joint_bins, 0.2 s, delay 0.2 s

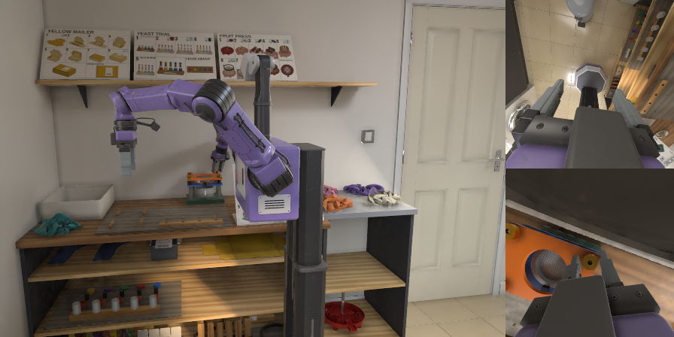R joints 151 58 -85 55 60 -63 -29, 140 -888 1015, 17 -29 -94, -86 -51 0, 37. L joints 145 19 51 84 -5 -104 77, 499 97 1207, 0 0 -100, 0 -100 0, 94. Torso joints 781. Base. Camera 323 1322 1417, -17 -97 -17, -98 18 0

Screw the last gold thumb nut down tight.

128 128 128 127 128 127 128 55 128 128 128 128 128 128 128 255 128 128 128 128
